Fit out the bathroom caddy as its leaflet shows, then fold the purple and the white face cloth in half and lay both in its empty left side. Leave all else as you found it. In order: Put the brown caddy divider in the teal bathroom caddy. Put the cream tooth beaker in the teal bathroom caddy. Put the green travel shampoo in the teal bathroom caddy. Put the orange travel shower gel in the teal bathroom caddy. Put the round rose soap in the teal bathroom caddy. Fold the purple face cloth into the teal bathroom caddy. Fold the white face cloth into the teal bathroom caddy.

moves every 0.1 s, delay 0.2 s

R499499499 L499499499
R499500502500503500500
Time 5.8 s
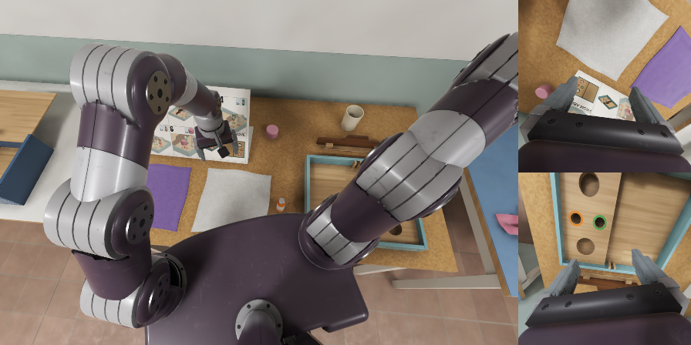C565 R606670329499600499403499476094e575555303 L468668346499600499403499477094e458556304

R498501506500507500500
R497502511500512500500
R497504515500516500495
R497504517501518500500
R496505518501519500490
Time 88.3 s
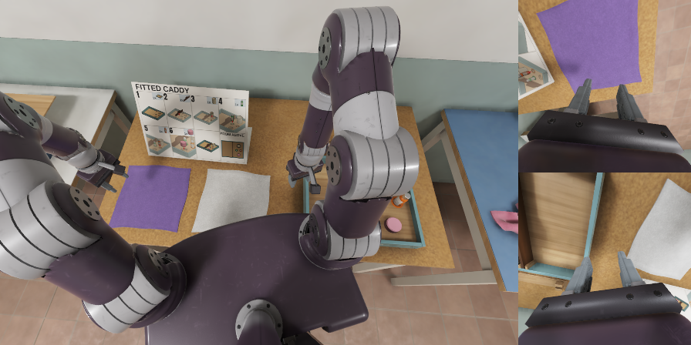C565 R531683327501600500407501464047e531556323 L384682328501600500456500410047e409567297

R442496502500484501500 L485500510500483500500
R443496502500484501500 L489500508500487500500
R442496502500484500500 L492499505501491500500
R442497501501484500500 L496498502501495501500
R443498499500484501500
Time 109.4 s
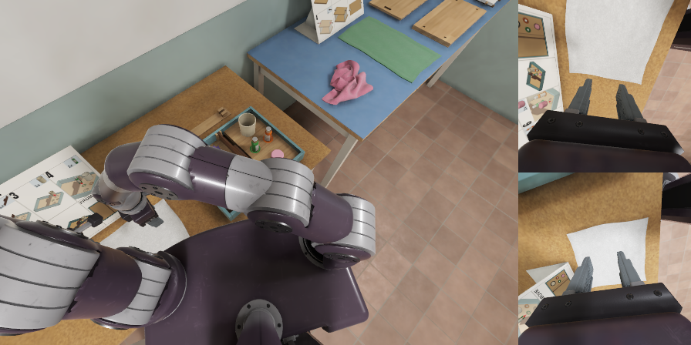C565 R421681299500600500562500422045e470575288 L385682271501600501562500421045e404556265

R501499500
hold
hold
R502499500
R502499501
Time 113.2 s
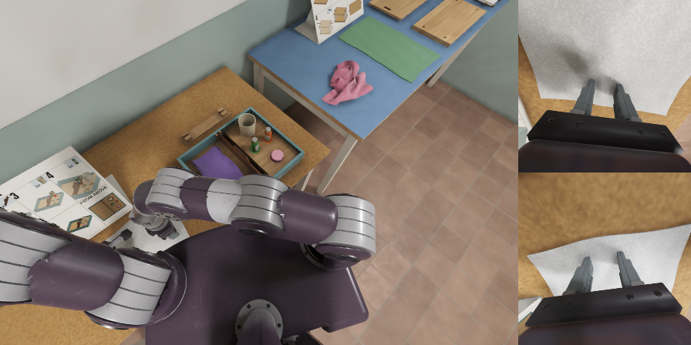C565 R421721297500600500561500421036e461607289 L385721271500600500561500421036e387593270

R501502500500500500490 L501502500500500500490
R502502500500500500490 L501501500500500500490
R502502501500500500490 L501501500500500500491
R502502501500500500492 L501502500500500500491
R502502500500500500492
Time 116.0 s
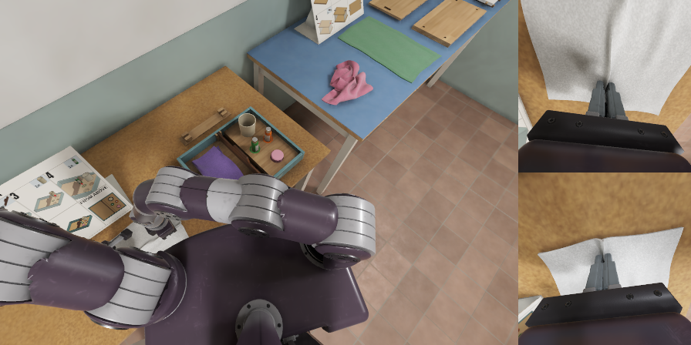C565 R421721298500600500562500421004e461607289 L385721271500600500561500421008e387593270

hold
hold
R503503500
hold
R503502500
hold
L501502499
hold
hold
L501501500
R503503500
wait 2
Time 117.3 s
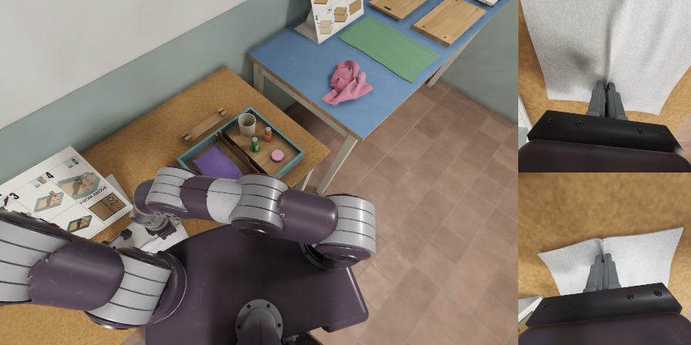C565 R421721298500600500562500421004e461607289 L385721271500600500561500421008e387593270

R503502500 L501502499
hold
hold
hold
R503503500 L501501500
hold
R503502500
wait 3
L501502499
hold
hold
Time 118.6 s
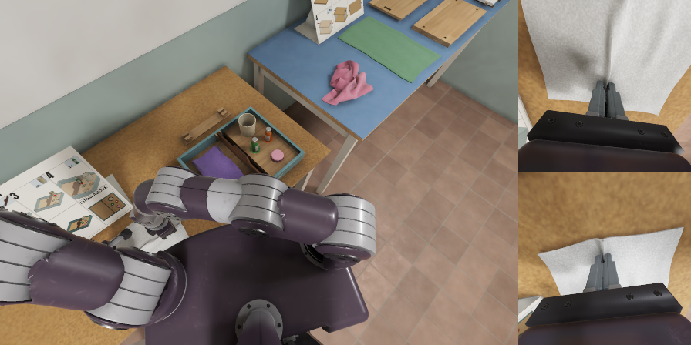C565 R421721298500600500562500421004e461607289 L385721271500600500561500421008e387593270

hold
R503490500 L502489500
R503476500 L502475500
R501460499 L501460500501500501495
R503450499500501500500e502478497 L502450500e508452496
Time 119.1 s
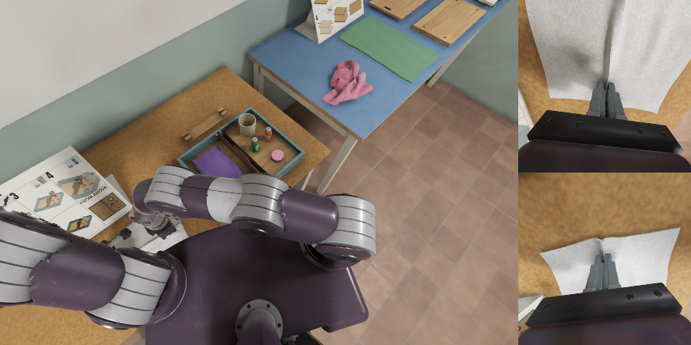C565 R421718297500600500562500421004e462606289 L386718271500600500561500421007e388592270

R505445500500503500500e512483497 L503445502500502500500e507448500
R509446502500505500500e517488497 L505447508499505499500e512450504
R518450505500511500500 L508452519499511499500
R527459508500516500500 L513460529500516500500
R533469513500519499500 L519469538500519500500
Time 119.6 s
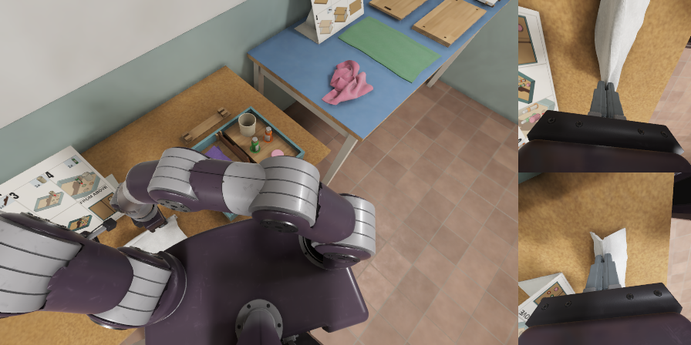C565 R423693298500600500557500418004e471589288 L386693273500600500557501418005e394568270

R536478518500519499500 L524478544500520499500
R536485520500519499500 L527485548500520499500
R536489521500519499500 L529488549500519499500
R536491521500519499500 L530489549501519500500
R536492520500519499500 L531490548501519499500
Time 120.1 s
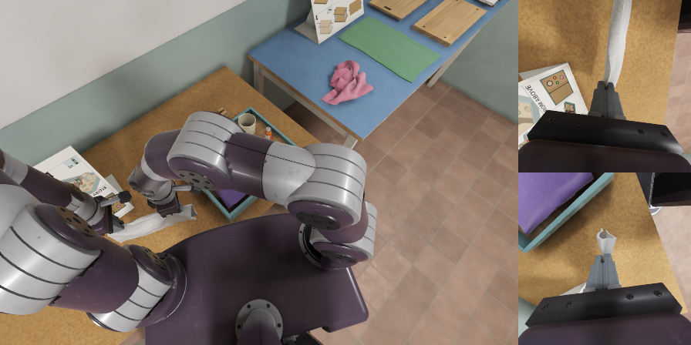C565 R440680306499600500527500404004e483571290 L397680294499600499527500404004e409555281

R534492519500519499500 L532491548501519499500
R532492519500518499500 L532492547501518499500
R531494519500518499500 L533493546501518499500
R531495520500518499500 L534494546501518499500
R530496520500518500500 L534495546501518499500
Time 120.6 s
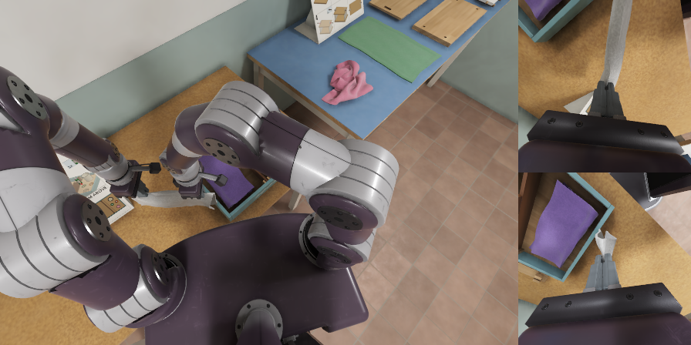C565 R455676315499600500498500400004e494564295 L410676316499600499498499400004e423554293

R529497519500518500500 L535496545501518499500
R527498519500518499500 L536497545501518499500
R526499520500517499500 L536498544501518499500
R526499520501517499500 L536498544501518499500
R525500520501517499500 L537498543501518499500
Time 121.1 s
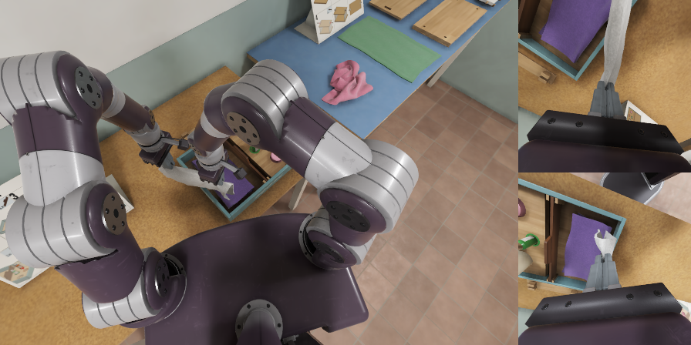C565 R471674326499600499464499407004e502560300 L429674342499600499465499407004e435557303

R524500521501518500500 L538498543501518500500
R523499521500517500500 L538499542501517500500
R522499521500517500500 L537499540501517499500
R520499520500516499500 L536499538501516499500
R515500516501513499500 L529499530501513499500
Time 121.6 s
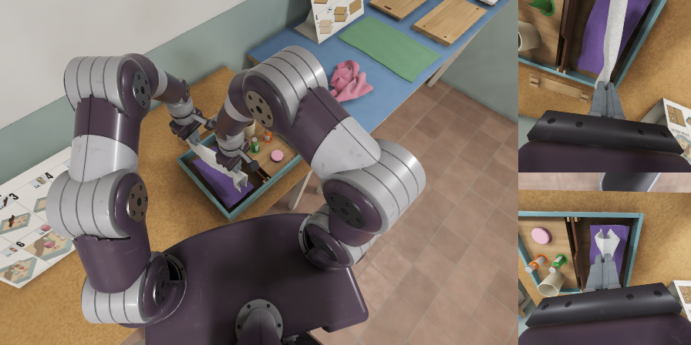C565 R483674336499600499438499421004e508560305 L448674364499600499438499421004e446566313

R510500510501509499500 L521499520501509500500
R506499504 L511498510501505500500
hold
R500499499 L500499499500501499500
hold
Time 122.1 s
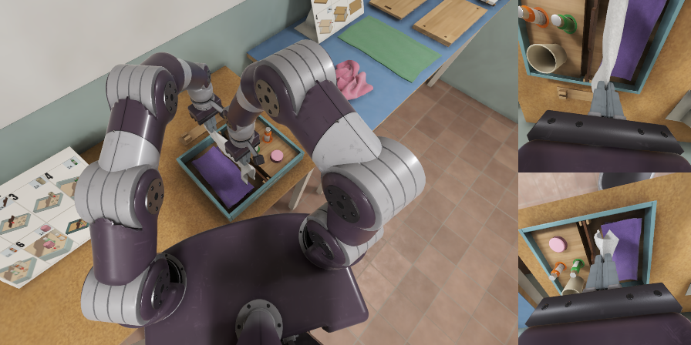C565 R489674342500600500426500433004e512560309 L459674375499600500426500433004e453575319

L500499499500501500500
hold
R500499499
hold
R500499499500501500500
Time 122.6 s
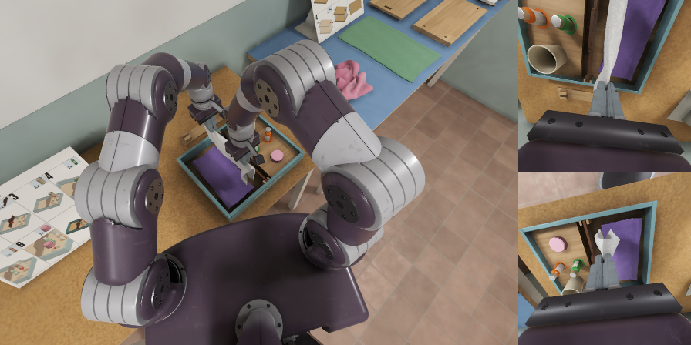C565 R489675342500600500426500433004e512560309 L459674375500600500426500433004e453575319

hold
hold
hold
hold
hold
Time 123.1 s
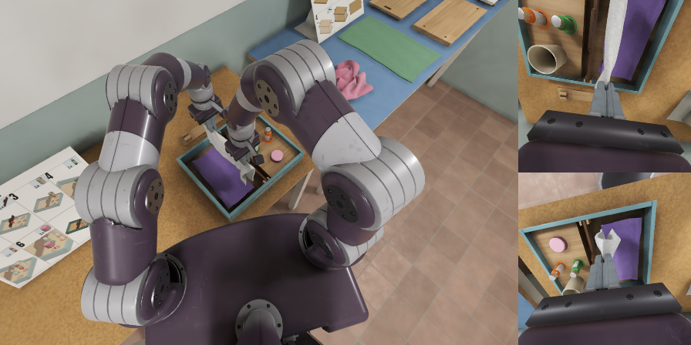C565 R489674343500600500426500433004e512560309 L459674375500600500426500433004e453575319

hold
hold
hold
hold
hold
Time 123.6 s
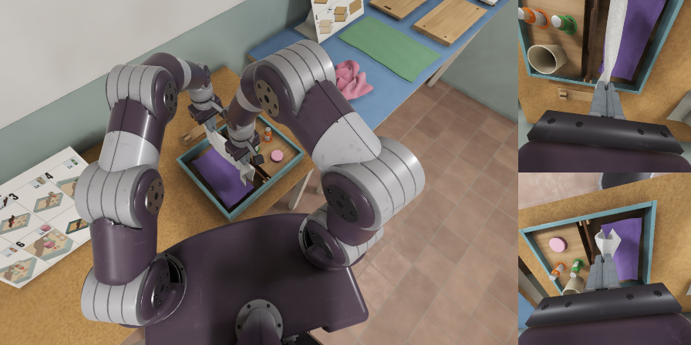C565 R489674343500600500426500433004e512560309 L459674375500600500426500433004e453575319

hold
hold
hold
hold
hold
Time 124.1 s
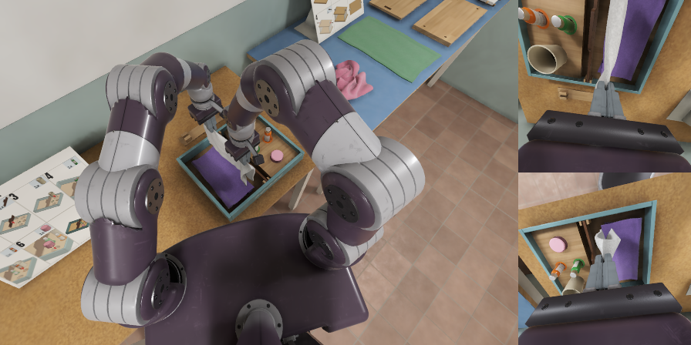C565 R489674343500600500426500433004e512560309 L459674375500600500426500433004e453575319

hold
hold
hold
hold
hold
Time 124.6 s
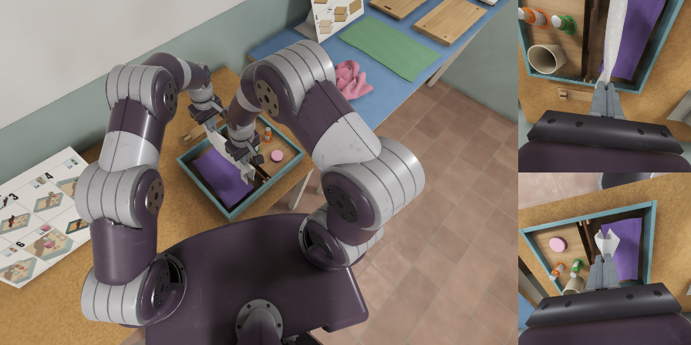C565 R489675343500600500426500433004e512560309 L459674375500600500426500433004e453575319

hold
hold
hold
hold
hold
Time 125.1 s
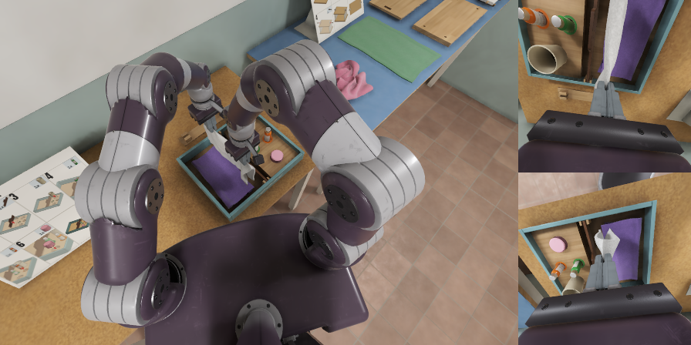C565 R489675343500600500426500433004e512560309 L459674375500600500426500433004e453575319

hold
hold
hold
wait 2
R503508503 L504509503
R507518507 L507520507
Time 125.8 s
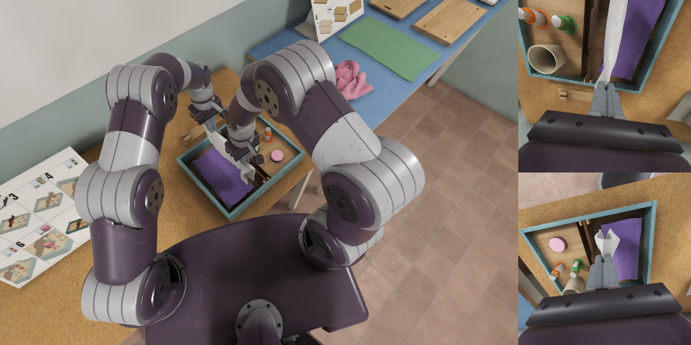C565 R489675343500600500426500433004e512560309 L459674375500600500426500433004e453575319

R508525508 L508527509
R506527507 L506528508
R498527499 L499527500
R490524490 L490524491
R484522484 L484522484
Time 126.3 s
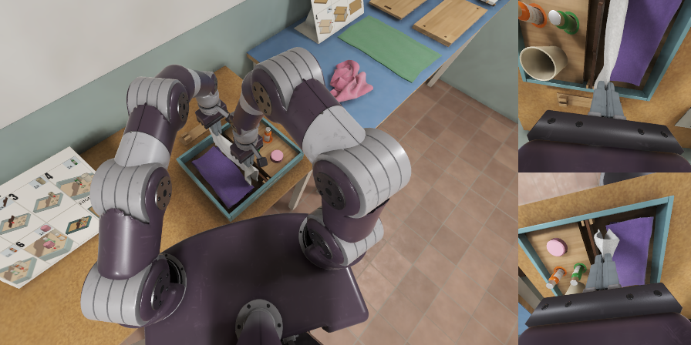C565 R491684346500600499426500433004e510567315 L462684378500600499426499433004e455585323

R482521482 L482521482
R482521482 L482521483
R482521483 L482521484
R482521483 L483521484
R482521482 L483521483
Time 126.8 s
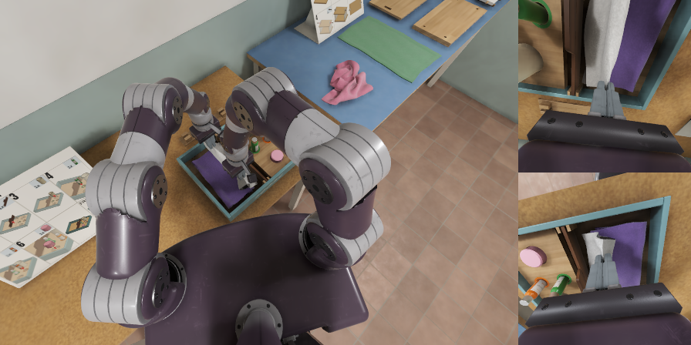C565 R484698339501600500426501433004e503576316 L454698371500600500426500433004e451588324

R482521482 L483521483
R483520483 L483520484
R485518485 L485518485
R488515487 L488515487
R493508492 L493508492
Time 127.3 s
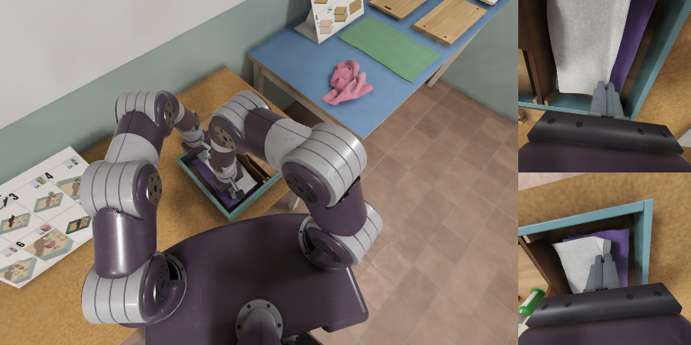C565 R474709330501600500425501433004e494586313 L445709363500600500425500433004e446593324

R498502496500500501528 L498502497500500501528
R500499499
L501499499
hold
hold
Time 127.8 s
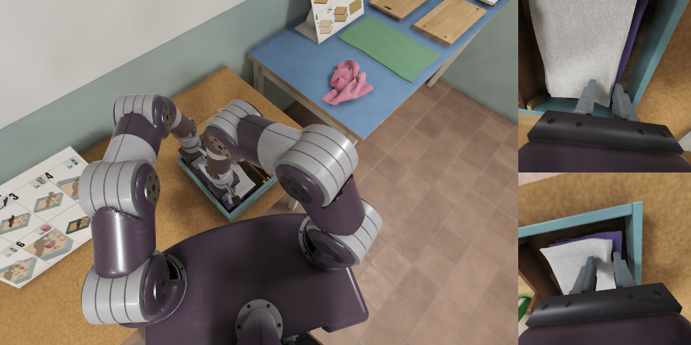C565 R472712328500600500425500433032e490590312 L442713361500600500426500433032e444595324

hold
R501489499 L501488499
R501477499 L501477499
R501469499 L501468499
R501467499 L501466499
R501466499 L500465499
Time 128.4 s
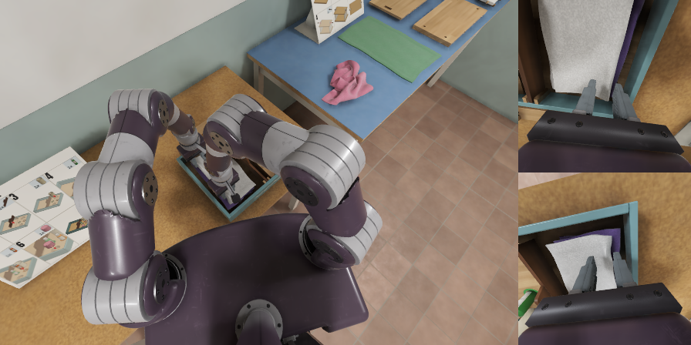C565 R472708328500600500425500433032e492586311 L442708361500600500425500433032e444591323

R503466499499500500511 L498465496500500500506
R514468499 L492468486
R527471499500500500540 L485473474499500499529
R539477499500500499536 L478479464
R547481498500500499521 L474484457499500500527
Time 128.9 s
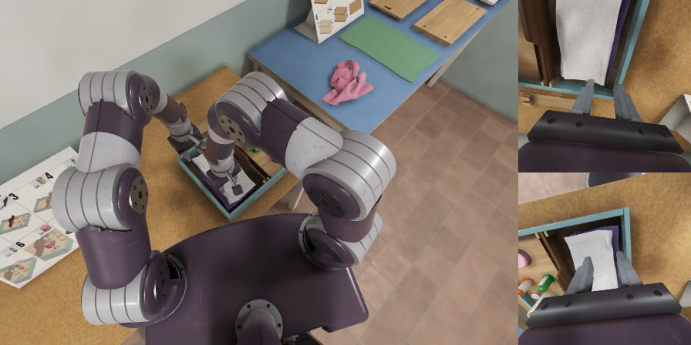C565 R475689328499600500426499433058e498571307 L440690357500600501425500433053e443576318

R551484498 L472487455
R552486499 L472489455
R550487499 L472489455
R547488498 L472489455
R537490498 L472489457
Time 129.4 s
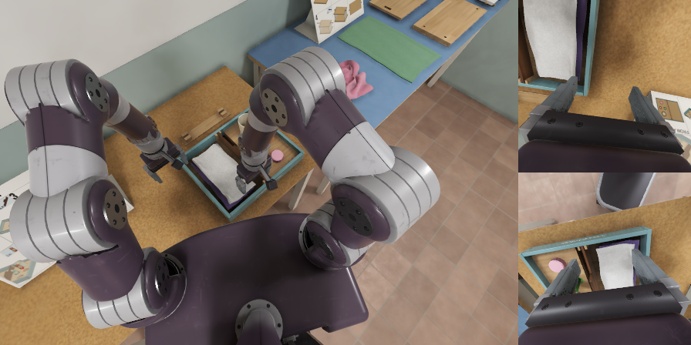C565 R499680327498600500426499433094e514559305 L426682336501600501425501434094e434563307

R525493499 L474490459499500501500
R514496499e505495503 L479492467e491493486
R506499499 L486495477
L493497488
hold
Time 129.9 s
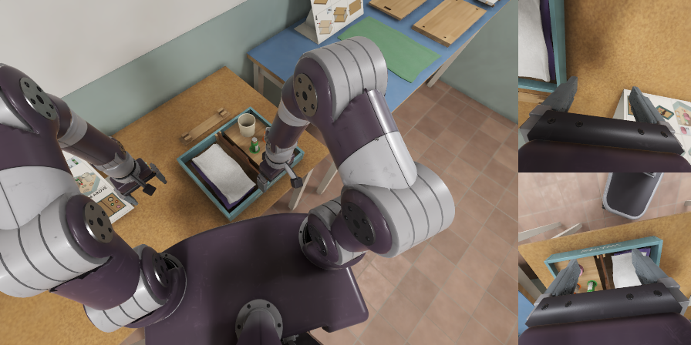C565 R513677327499600500426499433094e524555304 L413678318501600500425501434094e425555295

hold
hold
hold
hold
hold
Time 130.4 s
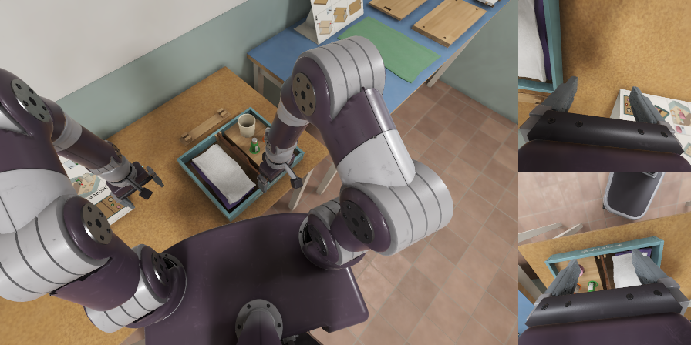C565 R513678327499600500426500433094e524555304 L412677316500600500425500434094e424555293

hold
hold
hold
hold
hold
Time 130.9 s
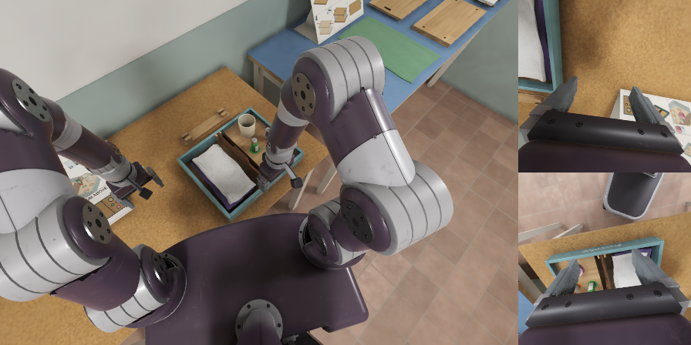C565 R513678327499600500426500433094e524555304 L412677316500600500425500434094e424555293

hold
hold
hold
hold
hold
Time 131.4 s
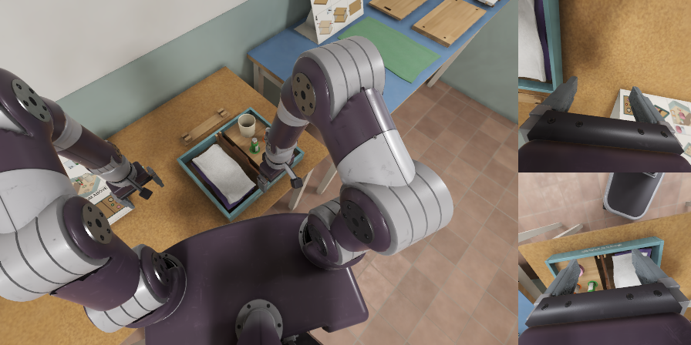C565 R513678327499600500426500433094e524555304 L412677316500600500425500434094e424555293

done
